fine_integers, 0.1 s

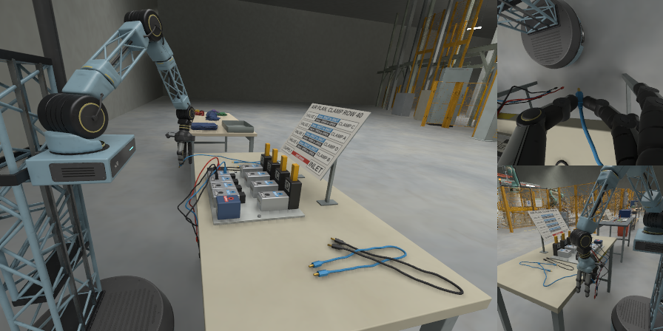R 356 472 885, -10 -29 -95, 18 93 -30, 6, tips 0 -15 174, 30 98 175, 0 14 177, -30 100 175. Base. Camera 417 -839 1309, 24 92 -32, 97 -23 5
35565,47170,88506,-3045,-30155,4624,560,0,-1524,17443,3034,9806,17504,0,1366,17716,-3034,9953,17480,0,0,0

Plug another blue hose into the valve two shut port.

36722,47201,94468,-3058,-30331,3991,0,0,1386,15779,3034,9582,17575,0,-3122,14703,-3034,9932,17492,-5,0,2
